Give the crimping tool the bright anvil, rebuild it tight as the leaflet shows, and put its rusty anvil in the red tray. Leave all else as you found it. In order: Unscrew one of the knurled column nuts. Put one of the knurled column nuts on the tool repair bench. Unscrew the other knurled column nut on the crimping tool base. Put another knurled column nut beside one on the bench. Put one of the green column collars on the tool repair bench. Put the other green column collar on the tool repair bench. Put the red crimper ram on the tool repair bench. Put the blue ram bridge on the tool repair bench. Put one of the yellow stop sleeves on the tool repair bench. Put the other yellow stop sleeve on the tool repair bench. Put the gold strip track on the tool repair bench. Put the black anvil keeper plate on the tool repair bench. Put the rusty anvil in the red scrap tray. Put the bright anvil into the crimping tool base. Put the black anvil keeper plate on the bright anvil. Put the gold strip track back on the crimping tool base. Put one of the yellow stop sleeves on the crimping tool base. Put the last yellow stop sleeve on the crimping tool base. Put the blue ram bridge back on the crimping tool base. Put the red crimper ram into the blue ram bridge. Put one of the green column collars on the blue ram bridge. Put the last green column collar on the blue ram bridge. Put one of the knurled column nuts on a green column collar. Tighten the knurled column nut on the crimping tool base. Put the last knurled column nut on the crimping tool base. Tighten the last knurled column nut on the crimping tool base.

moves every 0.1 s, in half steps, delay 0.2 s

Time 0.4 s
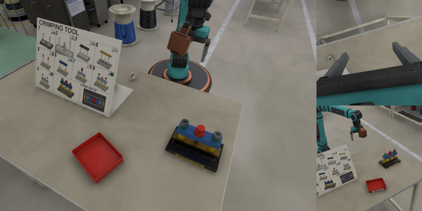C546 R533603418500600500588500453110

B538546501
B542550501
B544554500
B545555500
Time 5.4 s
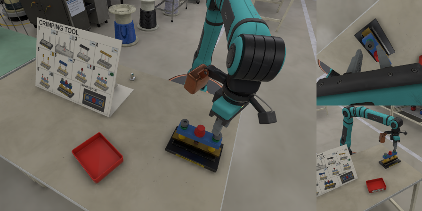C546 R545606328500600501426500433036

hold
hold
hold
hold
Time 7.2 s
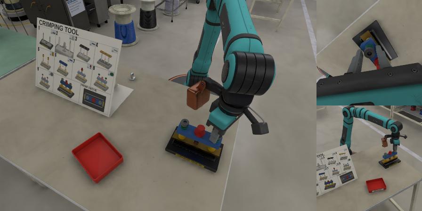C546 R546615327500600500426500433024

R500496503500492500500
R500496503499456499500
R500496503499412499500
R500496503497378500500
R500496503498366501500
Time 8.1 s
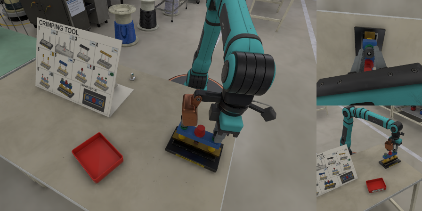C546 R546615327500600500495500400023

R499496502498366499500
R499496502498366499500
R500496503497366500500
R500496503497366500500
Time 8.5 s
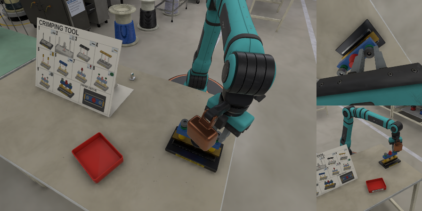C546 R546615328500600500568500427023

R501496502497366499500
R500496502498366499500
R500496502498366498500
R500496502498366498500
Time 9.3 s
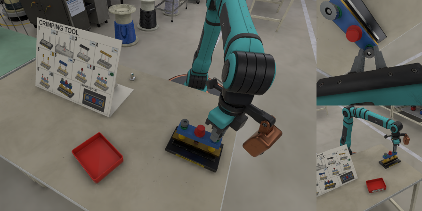C546 R545615327500600500572500569023

R501496502500366500500
R500496502500366500500
R500496502500366500500
R500496502500366500500
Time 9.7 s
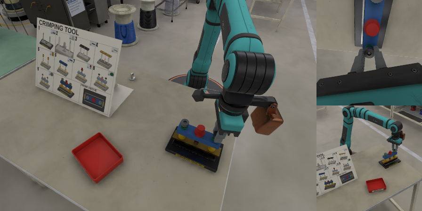C546 R545615327500600500501500600023

R501496503500366500500
R501496503500372500500
R500496503500410500500
R499496503500460500513
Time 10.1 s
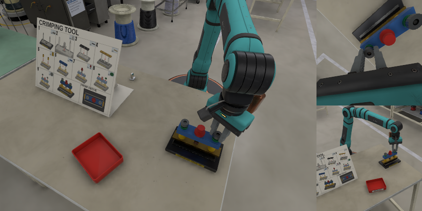C546 R545615327500600500429500571023

R501498502500532500500
R501498502500588500500
R499498503500626500500
R499498503500640500500
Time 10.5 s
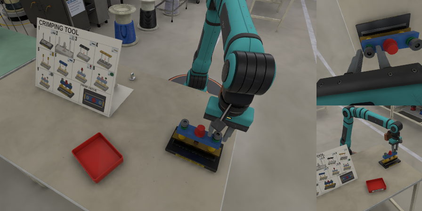C546 R546615327500600500410500543036

R499496504499642499500
R498496503498642499500
R499496504498642499500
R500498502500642498500
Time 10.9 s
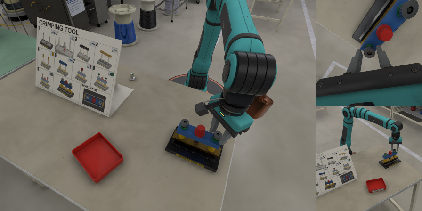C546 R546615327500600500465500594036

R500498502500642498500
R499498502499642498500
R499496503500642500500
R500496503500642500500
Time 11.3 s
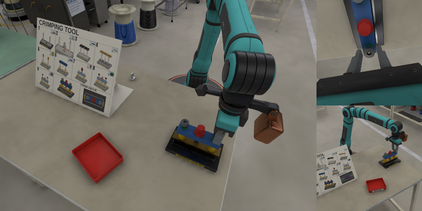C546 R546615327501600500547500588036

R500496503500640500500
R498498504500640500500
R499498504500640500500
R500498502500642500500
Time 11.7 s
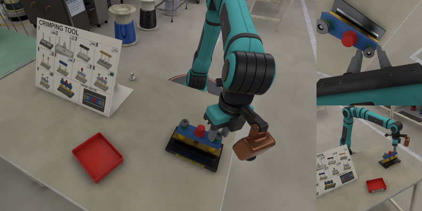C546 R546615327501600500597500524036

R500496502500642500500
R499496503500642500500
R499496503500642500500
R500498503500640500500
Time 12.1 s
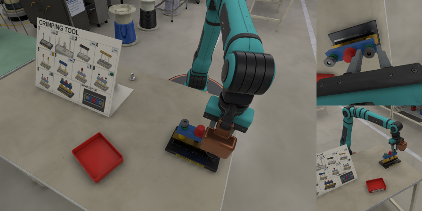C546 R546615327501600500583499444036

R501498503501640498500
R499498502501640498500
R498496502502642498500
R498496502502642500500
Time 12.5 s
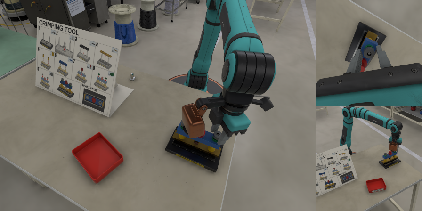C546 R546615327500600499514499401036

R499496502502642499500
R499498503500634500500
R500498503500594500500
R500498503500550500500
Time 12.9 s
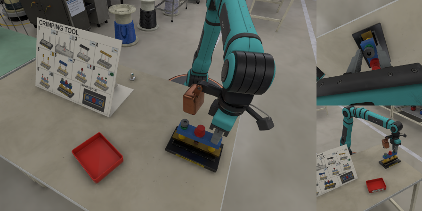C546 R546615327501600500436500423036

hold
hold
hold
R498496504500452500464
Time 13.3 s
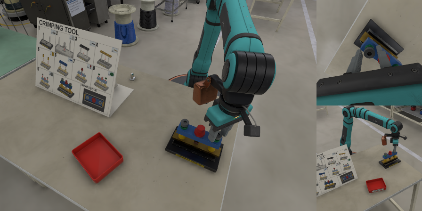C546 R546615327500600499410500457036

R498496504500406500500
R498496504500368500500
R500496503500360500500
R500496503498358501500
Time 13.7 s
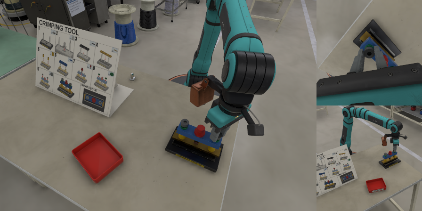C546 R546615327500600500421500438025

R499496503498358501500
R499496502498358501500
R500496502498358500500
R500496502498358500500
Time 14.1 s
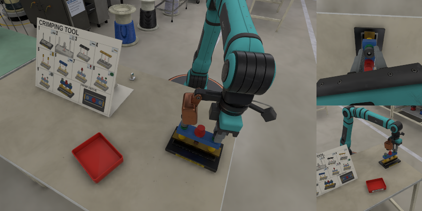C546 R546615327500600500493500400024

R499496502498358499500
R499496502498360499500
R500496503497360500500
R499496503497358499500
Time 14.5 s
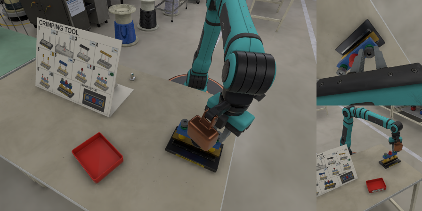C546 R546615328500600500569500428024

R501496502497358499500
R500496502500358500500
R500496502500360500500
R500496502500358500500
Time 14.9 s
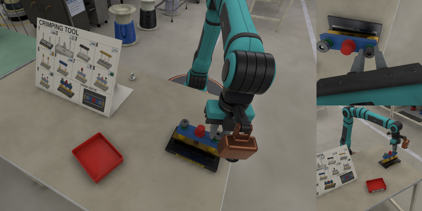C546 R545615328500600499600500503024

R501496503500358500500
R500496503500358500500
R500496503500358500500
R499496503500360500500
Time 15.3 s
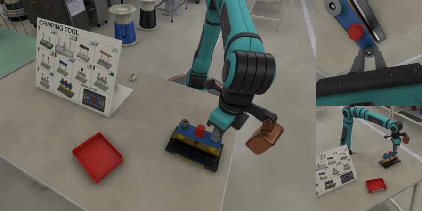C546 R546615327500600500564500577023

R499496502500360500500
R500496502500360500500
R500498502498358500500
R499498502498358499500
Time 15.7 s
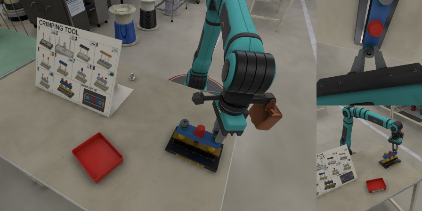C546 R546615327500600500487500599023

R501498503500366500500
R500498503500404500500
R499498503500458500513
R501498502500532500500
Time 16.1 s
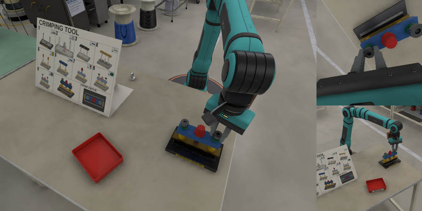C546 R546614328500600500418500557023

R501498502500590500500
R499496503500626500500
R499496503500640500500
R497496503499642499500
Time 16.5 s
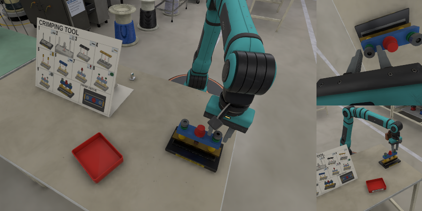C546 R546615327500600500417500556036

R499498502498642499500
R499498504500642500500
R499496504500642500500
R500496504500642500500
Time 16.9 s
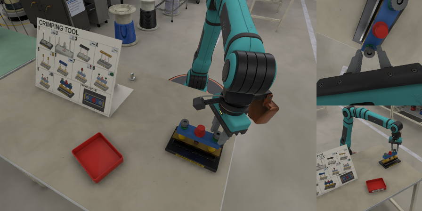C546 R546614327500600500486500599036

R499496502500640500500
R499498503499640498500
R498498501499640498500
R500498503500642500500
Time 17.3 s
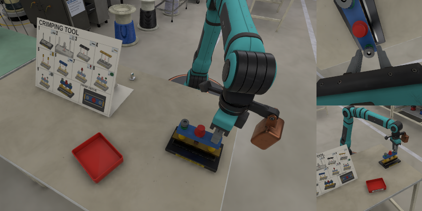C546 R546614328500600500564500577036

R501496503500642500500
R500496502500642500500
R500496502500642500500
R499498504500640500500
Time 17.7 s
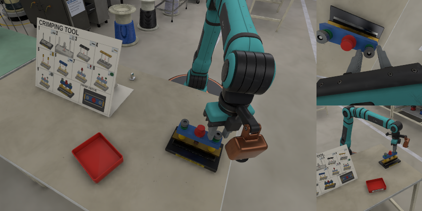C546 R546614327501600500600499504036

R499498503500640500500
R499498503500640500500
R500496503500642500500
R501496503503642499500
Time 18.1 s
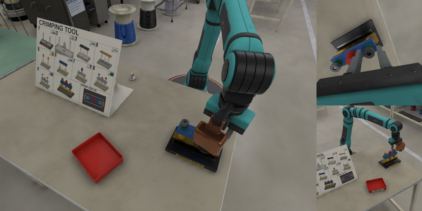C546 R546615327501600499570499428036

R499496502503642499500
R498498502502642500500
R498498502500642500500
R499498504500640500500
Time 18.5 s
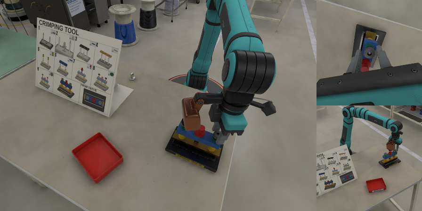C546 R546614327501600500493500400036

R499496503500632500500
R500496503502594499500
R499496502501550498500
hold
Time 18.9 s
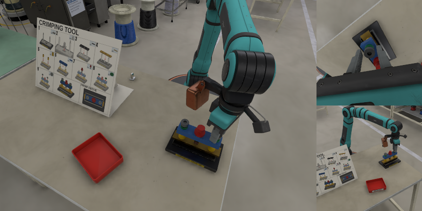C546 R546615328500600499422500438036

R499498502500502500500
hold
hold
R498498504500454500464
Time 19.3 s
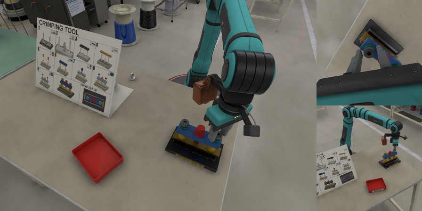C546 R545614327501600500410501456036

R498496504500406500500
R498496504498368499500
R500496503497360500500
R500496503497358500500
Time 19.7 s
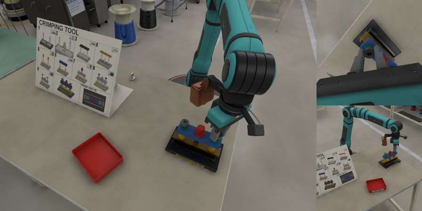C546 R546614327500600500421500438024

R499496503498358501500
R499496502498358501500
R500496502498358500500
R500496502498358500500
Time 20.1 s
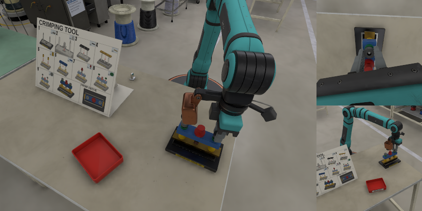C546 R546614327501600500493500400023

R499496502498358499500
R499496502497360501500
R500496503497360500500
R499496503497360499500
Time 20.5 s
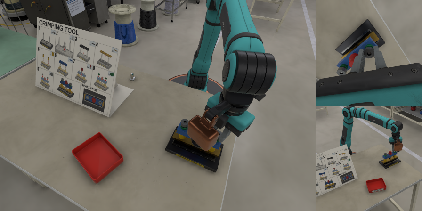C546 R546614328500600501570500428023

R501496502497358499500
R500496502498358498500
R500496502498358498500
R500496502498358500500
